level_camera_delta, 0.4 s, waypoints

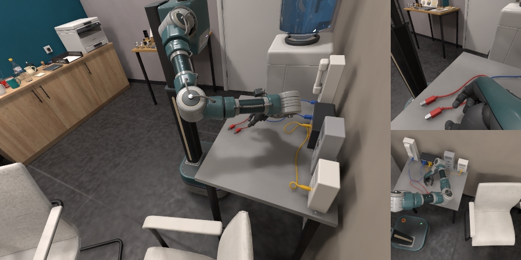R 147 552 660, -56 82 9, 23 5 97, 13, tips 15 27 124, 15 67 125, 6 43 74, -10 40 66, -21 39 59. Base. Camera 624, -11 64 76, 99 17 0

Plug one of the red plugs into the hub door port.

R490511528503445506501t500500500i499500500m500500500r500500500l500500499 B500500500
